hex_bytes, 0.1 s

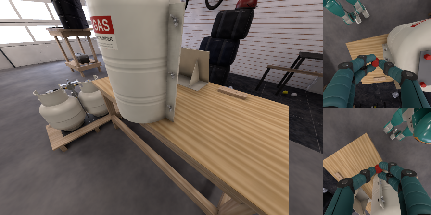R 171 -181 112, -1 100 0, -93 -1 -36, 4, tips 0 -11 145, 12 11 146, -12 8 146. L 0 -179 322, 6 100 -3, -53 6 85, 4, tips 0 10 144, 12 -11 146, -12 -10 146. Base. Head 26 38. Camera 1021, 0 61 79, 100 0 0

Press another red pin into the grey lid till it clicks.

800800800800800800FFF800800800800800800800800800800800800800800800FFF8008008008008008008008008008318867D7800800
